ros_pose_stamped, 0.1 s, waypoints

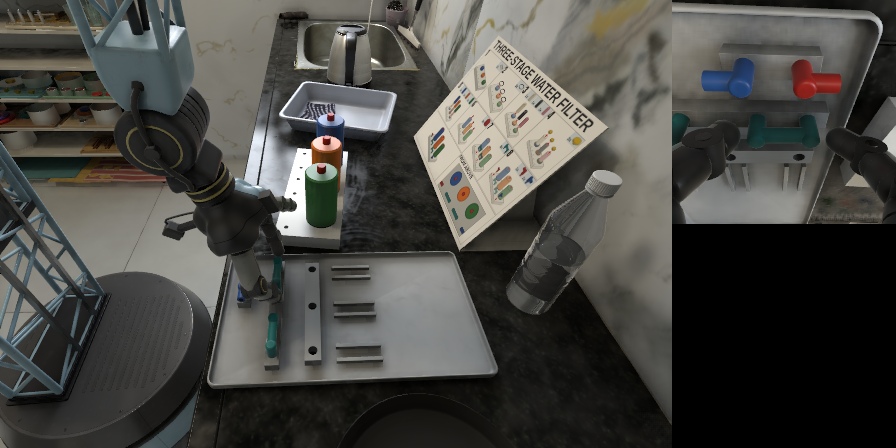R 571 -231 50, 34 3 -94, 5 100 5, 69, tips 0 -47 176, 30 125 157, 0 45 178, -30 125 157. Base. Camera 618 -618 516, 9 72 -69, 99 -10 3
pose: {position: {x: 0.5707, y: -0.2315, z: 0.0496}, orientation: {x: 0.029, y: 0.984, z: 0.018, w: 0.174}}
gripper: {position: 0.0686}
thumb: {thumb_x: 0.0000, thumb_y: -0.0473, thumb_z: 0.1756}
index: {index_x: 0.0303, index_y: 0.1246, index_z: 0.1567}
middle: {middle_x: 0.0000, middle_y: 0.0446, middle_z: 0.1780}
ring: {ring_x: -0.0303, ring_y: 0.1248, ring_z: 0.1568}
base: {forward: 0.0000, left: 0.0000, turn_left: 0.000}

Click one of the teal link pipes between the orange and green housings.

pose: {position: {x: 0.5707, y: -0.2314, z: 0.0501}, orientation: {x: 0.029, y: 0.984, z: 0.018, w: 0.174}}
gripper: {position: 0.0592}
thumb: {thumb_x: 0.0000, thumb_y: -0.0424, thumb_z: 0.1755}
index: {index_x: 0.0303, index_y: 0.1255, index_z: 0.1569}
middle: {middle_x: 0.0000, middle_y: 0.0395, middle_z: 0.1779}
ring: {ring_x: -0.0303, ring_y: 0.1246, ring_z: 0.1561}
base: {forward: 0.0003, left: 0.0000, turn_left: 0.000}
